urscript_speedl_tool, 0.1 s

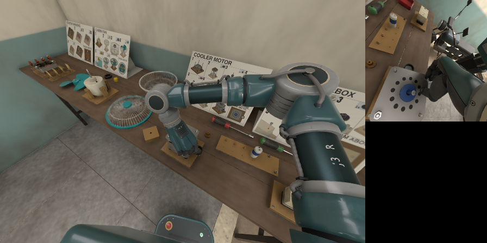R 11 438 244, -4 99 11, 68 11 -73, 6, tips 18 32 106, 18 62 108, 7 43 74, -10 40 66, -21 39 60. Base. Camera 555, 0 76 65, 100 0 0

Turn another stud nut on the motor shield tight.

speedl(in_tool([0.000, 0.000, 0.000, 0.00, 0.00, 0.00]), a=5)
rq_move(251)
set_thumb([-0.001, 0.052, 0.000])
set_index([0.010, -0.048, 0.000])
set_middle([0.000, 0.000, 0.000])
set_ring([0.000, 0.000, 0.000])
set_little([0.000, 0.000, 0.000])
set_base([0.000, 0.000, 0.00])
